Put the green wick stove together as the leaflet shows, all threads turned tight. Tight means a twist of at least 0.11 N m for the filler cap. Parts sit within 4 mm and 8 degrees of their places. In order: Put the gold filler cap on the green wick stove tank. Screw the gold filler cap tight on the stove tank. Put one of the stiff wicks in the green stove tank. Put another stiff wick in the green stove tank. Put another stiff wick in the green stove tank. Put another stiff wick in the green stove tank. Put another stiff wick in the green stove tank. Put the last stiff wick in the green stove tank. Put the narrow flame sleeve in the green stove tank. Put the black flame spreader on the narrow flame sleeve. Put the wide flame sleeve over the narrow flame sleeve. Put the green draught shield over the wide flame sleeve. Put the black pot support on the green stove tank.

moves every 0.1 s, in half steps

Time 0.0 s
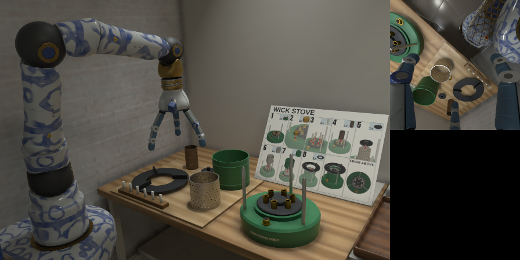C516 R481569480499600500412499548142t500418647i571541647m429541647e420497427

hold
B502495500
B508484500
B515471500
B518465500
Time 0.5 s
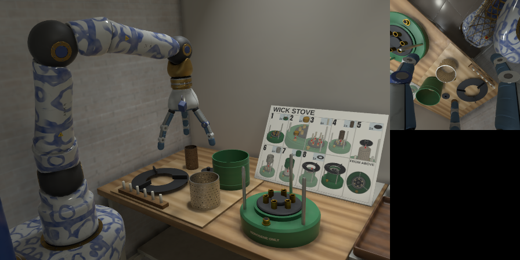C516 R490569480499600500412499548142t500418647i571541647m429541647e427497427

B515469500
B508482500
hold
hold
hold
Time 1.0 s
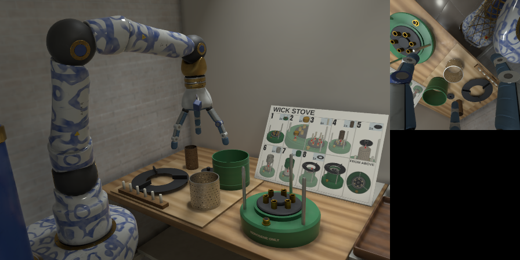C516 R497569479499600500412499548142t500418647i571541647m429541647e437497426

hold
hold
hold
R496506521t500504500i497498500m503498500
R491514543500504500500t500509500i492495500m508495500
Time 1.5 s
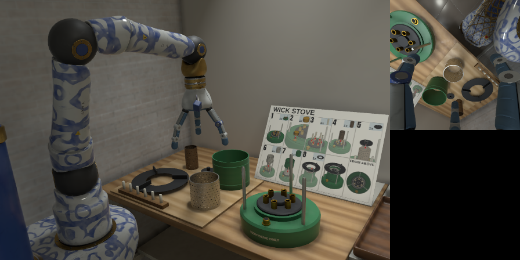C516 R496570482499600500412499548142t500421647i569539647m432539647e437496427

R490522558500526500500t500512500i490494500m510494500
R489528560500550500500t500510500i491495500m509495500
R490532558500562500500t500507500i491495500m509495500
R489534560501564498500t500505500i491495500m509495500
R489534560501566498500t500505500i491495500m509495500
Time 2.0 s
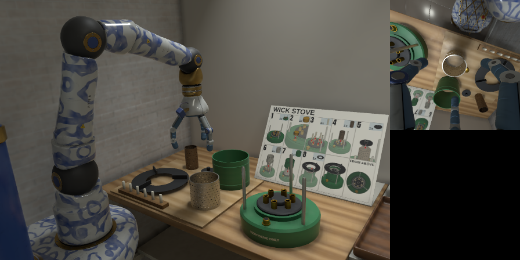C516 R494577496499600499440500580112t500434647i555532647m445531647e438495441

R490532558500564500500t500506500i491495500m509495500
R489534560502566501500t500507500i491495500m509495500
R490538558503566499500t500508500i491495500m509495500
R489540555501566498500t500508500i490494500m510494500
R491542552500564500500t500508500i490494500m510494500
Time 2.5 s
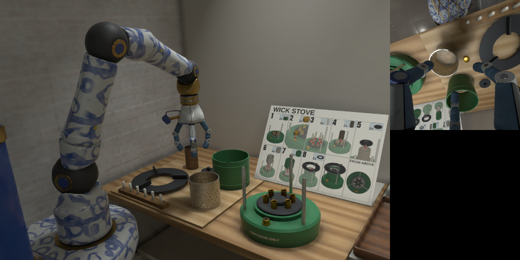C516 R490588512499600499502501600080t500447647i540523647m460523647e449498447

R491548547500566500500t500508500i490494500m510494500e531514536
R492552541501566498500t500508500i489494500m511494500e524514537
R493556535501566498500t500511500i490494500m510494500e530518529
R493562530502562501500t500512499i495497499m505497499e540524523
R495574527502544501500t500513499i496498499m504498499e553532519
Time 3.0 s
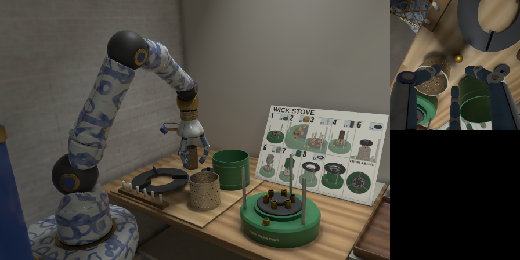C516 R489603522499600499556502583050t500463647i527515647m473515647e458503456

R495582522501524498500t500501499i497498499m503498499e555538520
R497586514t500504499i491495497m509495497e557542516
R496580507t500504500i499500500m501500500e549540514
R498558504t500504501i502501501m498501501e536530509
R499534502t500503501e523520503
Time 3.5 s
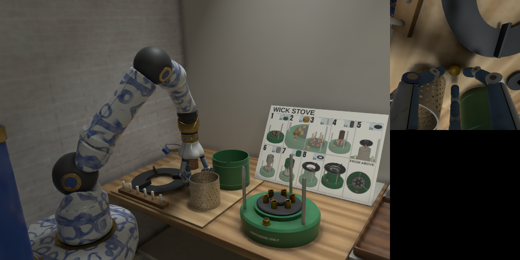C516 R488622525499600499561501579041t500469647i524514646m476514646e472513460

R499514502t500503499i496498499m504498499e515512497
R500506500t500502500i501500500m499500500e510510494
hold
hold
hold
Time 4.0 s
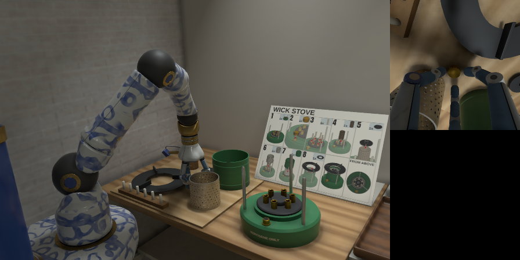C516 R488624525500600499561501579041t500471647i525514646m475514646e474516459

R501514498
R502530496501500503500t500503500i498499500m502499500
R502534496t500505500i496498500m504498500
R501528498t500505500
R500514500t500505500i496498500m504498500
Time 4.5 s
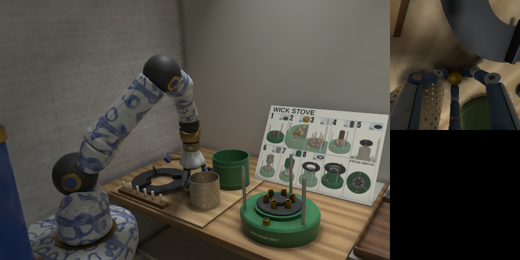C516 R489630525498600500561501579033t500476647i521512646m478512646e477519460

Rt500505500i496498500m504498500
R498500499t500505500i496498500m504498500
Rt500505500i496498500m504498500
R500496500t500501500i499499500m501499500
R502474501t500506497i492495496m508495496
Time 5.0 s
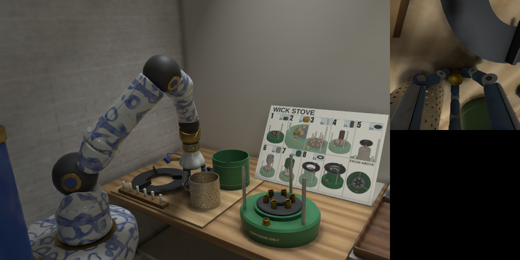C516 R488630524499600500561501579026t500480647i519511647m481511647e477519460

R502448501t500512494i485491492m515491492
R501418498500498500500t500515492i481489489m519489489
R503400495500496500500i482491490
R509398487500496500500t500512494i481492490e458460467
R516408477500494500500t500510495m520491489e460464468
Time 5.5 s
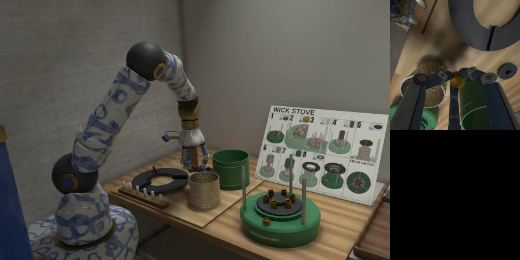C516 R490607523499600500559501581021t500486644i519507645m480508646e469510453

R526418462500494500500t500508496i480495490m520493490
R536426444498494499500i479495490m521493490
R547436427497494501500
R555446416499494502500t500507497i479496490m522494490
R563458404500494500500
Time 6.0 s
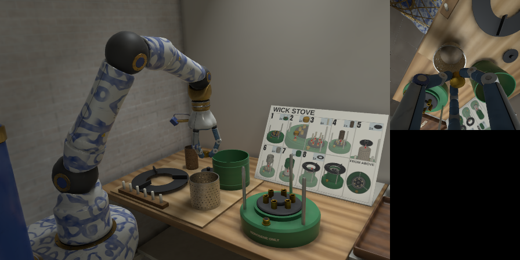C516 R501590506499600500554500584021t500486644i518508645m480509646e461504441

R568464395498492499500i478497490m522494489
R568470391497492501500
R571472388497492501500t500506497i479497490e494506454
R571474388498492499500m523494488
R570476390498492499500t500505498m524494488
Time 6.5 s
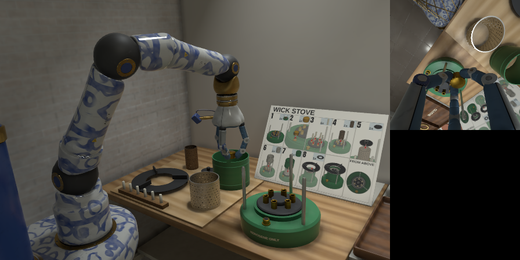C516 R520582477499600500547500588021t500487644i518509646m480509646e458505427

R565480396498494499500i479497490
R559488409498494499500t500504498m524495488
R549504424
R542522436498496499500t500504498i478497490
R534544448498494499500t500503499
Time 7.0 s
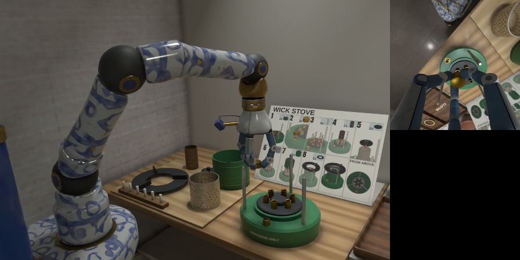C516 R534583456499600500543500590021t500487644i518509646m480510646e463511417

R528562458498494499500
R521582468498496499500m524495488
R516596479500494500500t500503499i478498490e526530484
R508598488500494500500t500502499m525495488
R503586495
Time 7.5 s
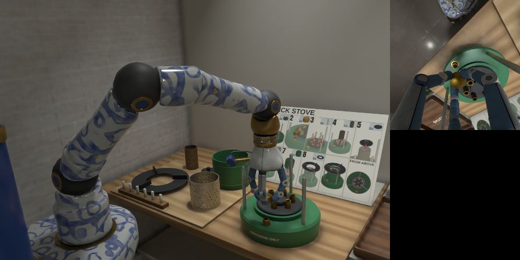C516 R538606449498600500538501592021t500486645i518509646m480510646e470520412

R501560498499498497500
R500534500
R499514502m525496487
hold
R500500500
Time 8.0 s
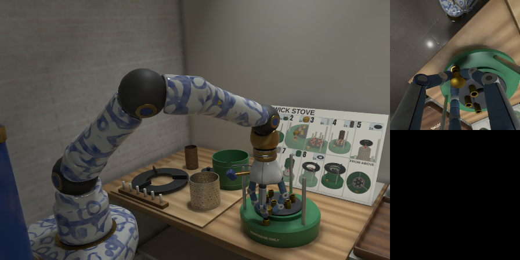C516 R538613449499600499538501593021t500486644i518509646m481511646e472523411

R500500500
Rt500501500m525495488
hold
R498500499
R496508495503500499500i477497489
R493516492505500498500
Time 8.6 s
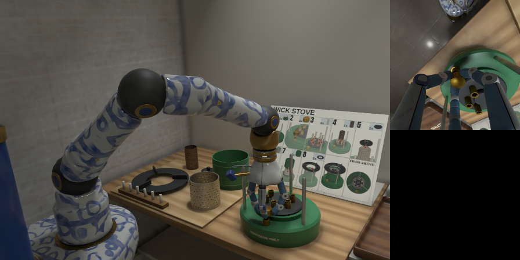C516 R538613449500600500538500593021t500486645i518509646m481510646e472523410

R495518493506500497500
R497514496506500497500
R500510500504500497500
R501508498
R500506500
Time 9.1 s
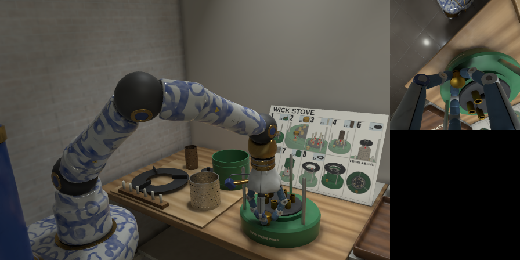C516 R537617448502600504538496592021t500486645i518509646m481510646e471524407

R500504500500504500500
R500502500502524501500
R500500500501548503500
R500500500501560503500
R500500500502558501500
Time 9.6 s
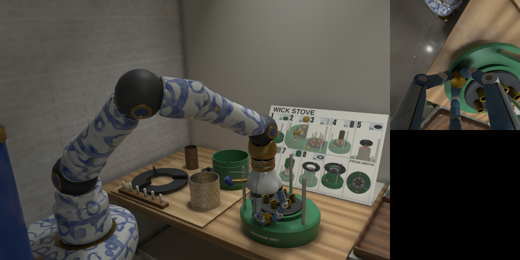C516 R537618448502600504563496578021t500486645i519508646m481511646e471522409

R501500498502536501500
R501500498500514500500i476499489m524493488
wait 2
Ri483495492m517493491
Rt500501500i493500498m506498498
Rt500499500i500501500m500501500
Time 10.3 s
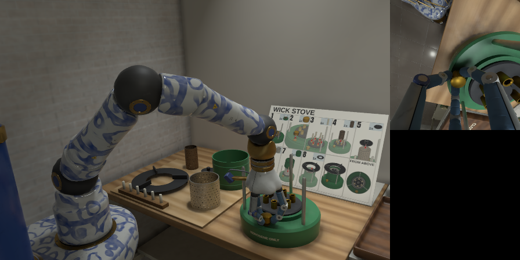C516 R537618448502600504575496566023t500485645i521508646m481512646e470521411

Rt500499500i500501500m499501500
Rt500498500i500501500m499501500
Rt500497500i501502500m498501500
Rt500497500m498502500
Ri500502499m499501500
R502496501499500502500m501500500
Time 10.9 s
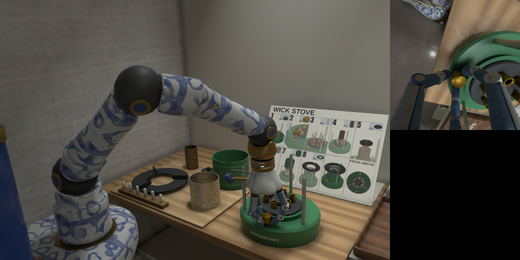C516 R537618448502600504575496566029t500482645i523510646m479514646e470521410

R505478507495500504500m502499500
R507460513493492505500t500496502i500504501m501498501
R505468512494452503500t500498501i497501500m501498500
R503488504497408501500t500503499i492497498m506495497e507516486
R501500498500388500500t500498500i497499500m500499500e507524474
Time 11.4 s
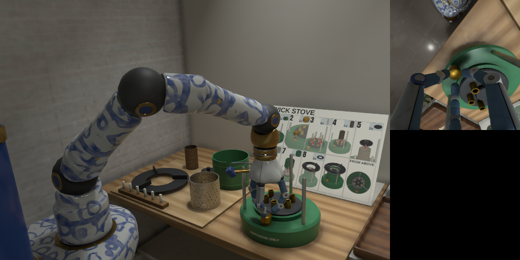C516 R538612449499600500539500592024t500481646i519511645m483510645e472522411

R500500500502382501500i499500501
R499500502500382500500
R500500500500384500500
R500500500500384500500
R500500500500384500500t500502500i498499500m502499500
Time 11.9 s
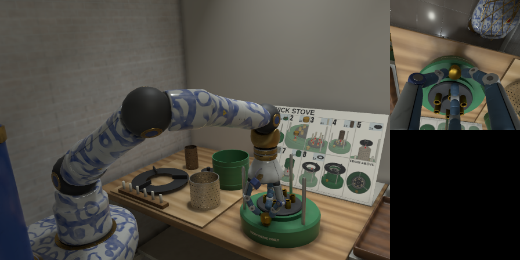C516 R538612449499600500437499578029t500478646i519512647m480511647e474531403

R500500500500382500500t500504500i496497500m504498500
R500500500502382501500t500504500m504498500
R499500502502382501500t500502500i497498499m503498499
R499500502501384498500t500510496i487493494m513493494
R500500500501382498500t500502500i497498499m503499499
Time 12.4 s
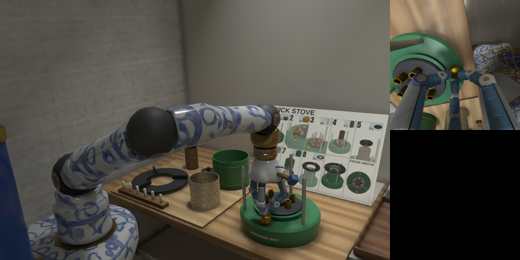C516 R538612449499600500400499492015t500484645i513507645m487507645e476539398

R500502500500390500500t500507497i490494495m510495495
R500512500500430500500t500496502i505503503m495503503
R499518502500480500500
R500514500500544500500
R500510500500594500500i506504503m494503503
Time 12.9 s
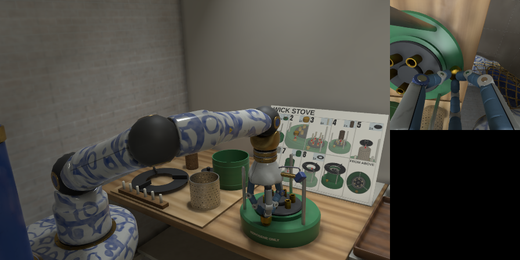C516 R538613449499600500407499463010t500483646i510505644m491506644e477543397

R500510500499616502500i507505504m493504504
R498510499499622502500i508505504m492504504
R498510499500622500500i509507505m490505505
R498510499500622500500i510508505m489505505
R500510500499622502500i511509506m488505506
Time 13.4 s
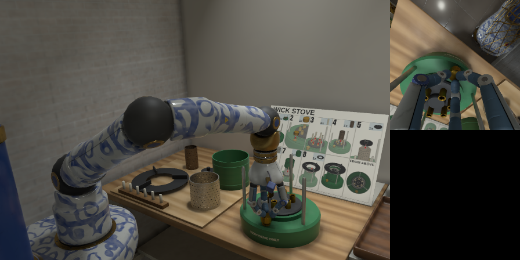C516 R538614449499600501417499556011t500483646i510505644m490506644e475535400

R499510502499622502500i512509506m488506506
R499510502499622502500i512509506m487506506e494466529
R499512502499622502500i513510506m486506506e495466531
R499512502499622502500i513510506m486506506e495470531
R499512502500622500500i513510506m485506506e495472531
